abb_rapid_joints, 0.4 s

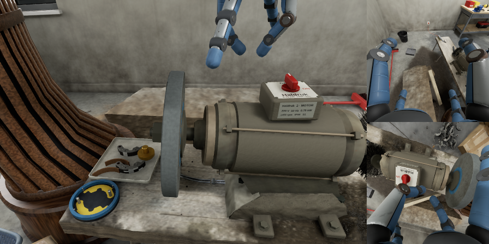R joints -86 -48 84 104 46 -93 -117, 522 -542 399, 5 -1 -100, -59 80 -4, 21, tips 0 -21 179, 146 0 157, 0 20 178, -144 0 160. L joints 81 31 -75 134 57 -75 128, 642 194 725, 66 -56 -50, -13 -74 66, 195, tips 0 110 179, 110 0 179, 0 -110 179, -110 0 179. Torso joints 417. Base. Camera 268 -933 511, 23 82 -52, 95 -30 -5
T_ROB_R: MoveAbsJ [-86.2,-47.9,84.4,103.8,46.2,-92.7,-116.6], vmax, fine, tool0;
T_ROB_R: g_MoveTo 21.5;
T_ROB_R: Set_thumb [0.0,-20.8,179.2];
T_ROB_R: Set_index [145.9,-0.1,157.4];
T_ROB_R: Set_middle [-0.1,20.3,178.5];
T_ROB_R: Set_ring [-143.6,0.0,159.8];
T_ROB_L: MoveAbsJ [80.5,30.6,-74.5,133.8,57.2,-75.0,128.3], vmax, fine, tool0;
T_ROB_L: g_MoveTo 195.4;
T_ROB_L: Set_thumb [0.0,109.7,178.9];
T_ROB_L: Set_index [109.8,0.0,178.8];
T_ROB_L: Set_middle [0.0,-109.8,178.8];
T_ROB_L: Set_ring [-109.8,0.0,178.8];
Set_torso [417.3];
Set_base [0.0,0.0,0.0];

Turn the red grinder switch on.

T_ROB_R: MoveAbsJ [-101.9,-51.2,93.6,85.0,50.7,-89.2,-123.5], vmax, fine, tool0;
T_ROB_R: g_MoveTo 21.9;
T_ROB_R: Set_thumb [0.0,-21.4,179.0];
T_ROB_R: Set_index [145.7,-0.1,157.9];
T_ROB_R: Set_middle [-0.1,20.6,178.6];
T_ROB_R: Set_ring [-146.8,0.0,156.6];
T_ROB_L: MoveAbsJ [80.7,30.6,-74.6,134.0,57.4,-75.1,128.2], vmax, fine, tool0;
Set_base [0.1,0.1,0.0];
